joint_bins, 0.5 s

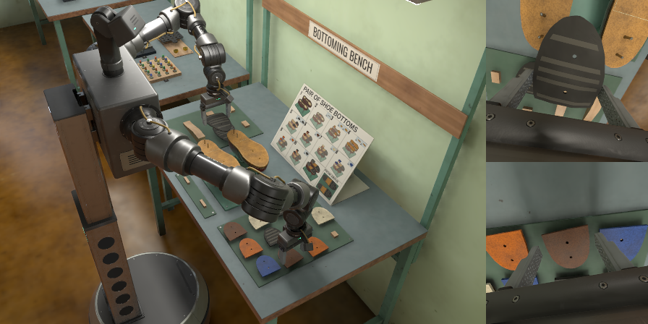R joints 87 64 -123 96 -55 -5 22, 428 -505 41, 0 0 -100, -99 -15 0, 79. L joints 102 18 -111 118 -70 2 -79, 441 129 192, 0 0 -100, -100 -5 0, 97. Torso joints 837. Base. Camera -173 -1308 1315, 34 67 -66, 89 -46 0

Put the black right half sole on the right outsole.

128 128 128 128 128 128 128 184 130 64 133 107 136 136 172 223 128 128 128 128
